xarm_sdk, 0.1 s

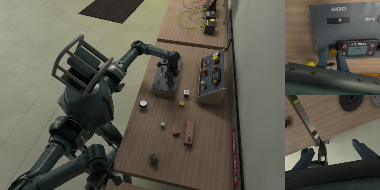R 328 -348 244, 1 0 -100, 0 -100 0, 110. L 346 443 89, 0 1 -100, 10 100 1, 23. Base. Camera 595 -598 1107, -27 62 -73, 92 40 0
right.set_servo_cartesian([327.5, -348.0, 244.0, 179.8, -0.4, 0.0])
right.set_gripper_position(850)
left.set_servo_cartesian([345.6, 442.8, 89.3, 179.6, 0.1, 174.4])
left.set_gripper_position(179)
base.move(0.0, 0.0, 0.0)

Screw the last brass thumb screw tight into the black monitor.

right.set_servo_cartesian([327.6, -347.9, 243.8, 179.8, -0.4, 0.0])
left.set_servo_cartesian([345.6, 442.8, 89.3, 179.6, 0.1, 174.5])
left.set_gripper_position(295)
